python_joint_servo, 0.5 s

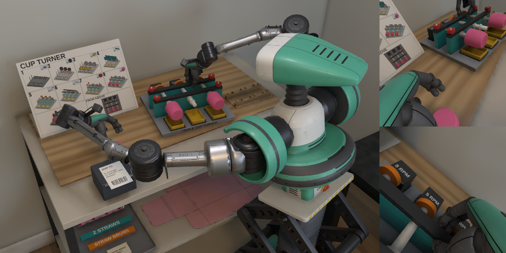R joints 130 25 -121 90 -103 65 -98, 631 -93 105, 1 -2 -100, 97 -24 2, 12, tips 19 37 122, 25 65 127, 6 63 127, -10 43 56, -22 42 51. L joints 97 57 -79 51 130 -93 -44, 557 361 105, -38 -32 -87, -64 77 -1, 79, tips 15 0 124, 23 -94 125, 7 -94 125, -10 -41 66, -22 -39 60. Torso joints 185. Base. Camera -503 976 1064, 58 -54 -61, -68 -73 -1
right.servo_j([2.274, 0.441, -2.107, 1.579, -1.792, 1.129, -1.709])
right.gripper.move(0.012)
right.move_thumb(0.019, 0.037, 0.122)
right.move_index(0.025, 0.065, 0.127)
right.move_middle(0.006, 0.063, 0.127)
right.move_ring(-0.010, 0.043, 0.056)
right.move_little(-0.022, 0.042, 0.051)
left.servo_j([1.693, 0.987, -1.381, 0.889, 2.271, -1.616, -0.764])
left.gripper.move(0.079)
left.move_thumb(0.015, 0.000, 0.124)
left.move_index(0.023, -0.094, 0.125)
left.move_middle(0.007, -0.094, 0.125)
left.move_ring(-0.010, -0.041, 0.066)
left.move_little(-0.022, -0.039, 0.060)
torso.move(0.185)
base.move(0.000, 0.000, 0.000)

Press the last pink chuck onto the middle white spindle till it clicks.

right.servo_j([2.275, 0.442, -2.106, 1.581, -1.793, 1.128, -1.710])
right.gripper.move(0.000)
right.move_thumb(0.023, 0.082, 0.090)
right.move_index(0.019, 0.032, 0.111)
right.move_middle(0.005, 0.036, 0.112)
right.move_ring(-0.011, 0.043, 0.056)
right.move_little(-0.021, 0.041, 0.052)
left.servo_j([1.605, 0.930, -1.372, 0.796, 2.257, -1.586, -0.860])
left.gripper.move(0.059)
left.move_thumb(0.015, -0.011, 0.124)
left.move_index(0.023, -0.081, 0.125)
left.move_middle(0.007, -0.085, 0.125)
left.move_ring(-0.010, -0.040, 0.066)
left.move_little(-0.021, -0.039, 0.060)
